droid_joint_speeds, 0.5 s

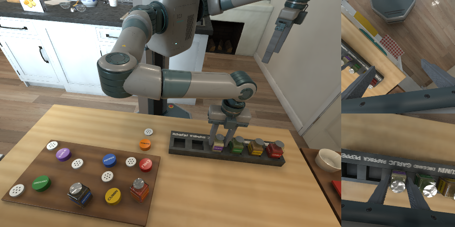R joints 86 55 -91 103 -93 86 -78, 596 -349 67, 0 0 -100, 82 58 0, 46. L joints 112 12 -89 86 -69 97 -105, 586 -17 318, 0 0 -100, 0 100 0, 128. Torso joints 613. Base. Camera 703 -799 593, -45 58 -68, 75 65 5

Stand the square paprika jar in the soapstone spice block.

[0.07, 0.01, 0.04, 0.01, 0.06, 0.08, 0.00, 0.56, 0.00, 0.00, 0.00, 0.00, 0.00, 0.00, 0.00, 0.00, 0.000, 0.000, 0.000, 0.000]
